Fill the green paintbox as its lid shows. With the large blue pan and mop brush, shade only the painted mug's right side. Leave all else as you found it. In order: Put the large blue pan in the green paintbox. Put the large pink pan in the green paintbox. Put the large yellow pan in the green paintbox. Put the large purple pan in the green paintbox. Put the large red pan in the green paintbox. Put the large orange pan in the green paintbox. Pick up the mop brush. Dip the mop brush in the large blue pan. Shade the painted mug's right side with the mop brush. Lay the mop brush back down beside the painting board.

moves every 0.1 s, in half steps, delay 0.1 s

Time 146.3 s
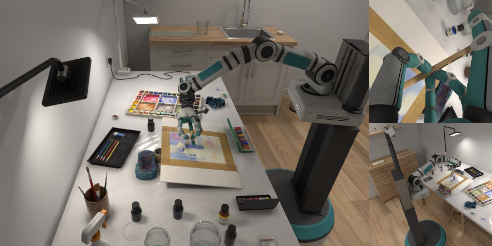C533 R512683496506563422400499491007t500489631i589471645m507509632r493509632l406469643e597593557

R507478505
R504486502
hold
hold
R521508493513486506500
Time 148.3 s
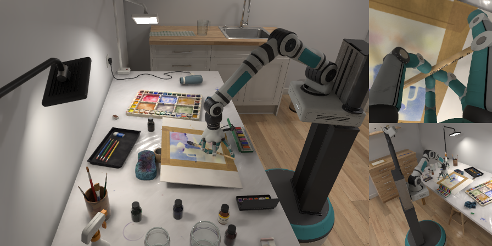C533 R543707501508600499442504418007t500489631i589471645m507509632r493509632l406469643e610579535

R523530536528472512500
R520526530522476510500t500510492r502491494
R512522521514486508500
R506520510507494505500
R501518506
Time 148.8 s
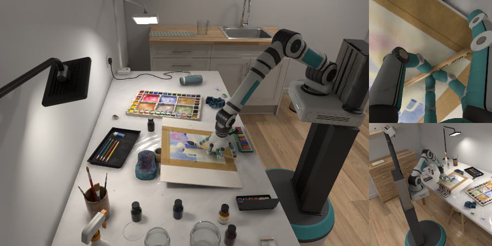C533 R548715509494598521461517409007t500489631i589471645m507509632r493509632l406469643e612579530

R499512503503500501500
R501506502
Rt500508494i499501501m499494496r502493495
Rt500503498i499501501m500498499r501498499
Rt500499500i499501501m500501500r500501500
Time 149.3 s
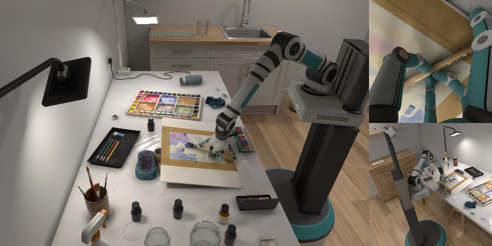C533 R548718510494597523462519409007t500488631i591470644m507509632r493509632l406469643e611581529

hold
Rt500500499m501501500r499501500
Rt500500499m501501500r499501500
Rt500498499m503503500r497503500
Rt500493499i504499498m505507500r495507500l494498496
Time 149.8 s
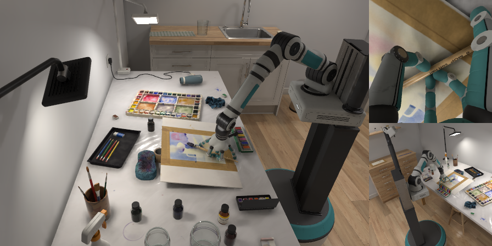C533 R548718510494597523462519409010t500486632i592469644m507510632r492510632l406469643e611581529

Rt500492500i506499497m506508501r494508501l490497493
Rt500495501i518495488m506508502r495507502l486496490
Rt500499501i516495488m505507503r496506502
R503502501500500500500i512496491m504506503l491497492
Ri506498494r498504502l494498495
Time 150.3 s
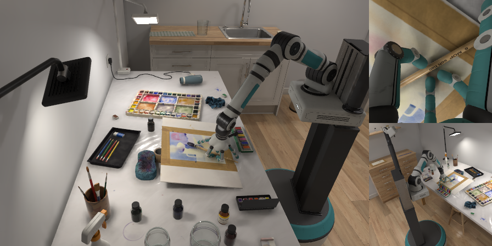C533 R548718510493597522462518409026t500479632i606465635m512516631r487517631l394466635e611581530

Rm502505503r498503503
Ri501500499m502505504r499503503
R504500502t500497500i504499496m504508504r497506503l499500499
R504488502t500496500i504499496r496506503
R508474502t500497500
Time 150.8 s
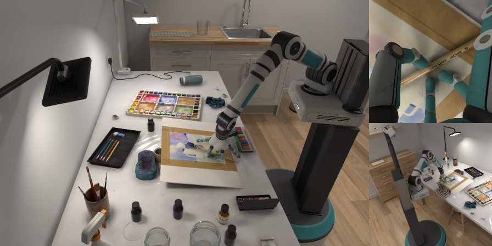C533 R548718510493597522462518409028t500479632i610464632m513518632r487518632l387464630e611581530

R515454503t500496500i504499496m504505501r497504500
R524438505t500493500i504499496m503503499r498503499l498499498
R539430512t500490503m504504501r496505502
R554428518t500489507m504505505r495506506
R562426520t500490510m505507510r496506508
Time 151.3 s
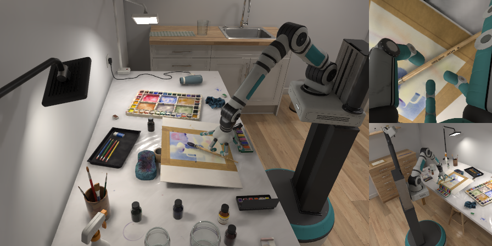C533 R553705511493597522462518409046t500470633i610464631m519526634r482525634l388464630e618570532

R562428520t500490511m506508511r494509511
R557434518
R548446516
R528468509m501501501
R511488503
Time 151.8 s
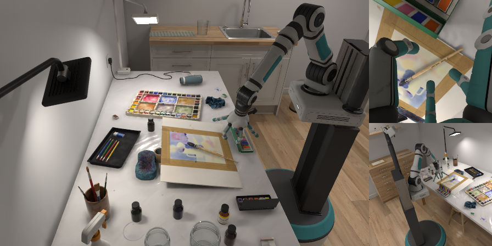C533 R569687516493597522462518409073t500456647i610464631m526536647r474536647l387463629e634552540

Rt500499500
hold
hold
hold
hold
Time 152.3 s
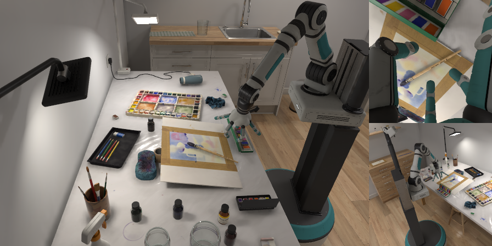C533 R569686516494597523462519409073t500456647i610464631m526536647r474537647l387463629e634552540

R501498502
hold
hold
hold
hold
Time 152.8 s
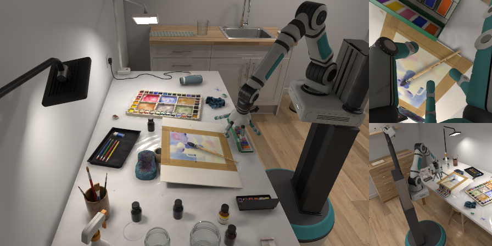C533 R569686516494597523462519409073t500455647i610464631m526536647r474537647l387463629e634553540

done
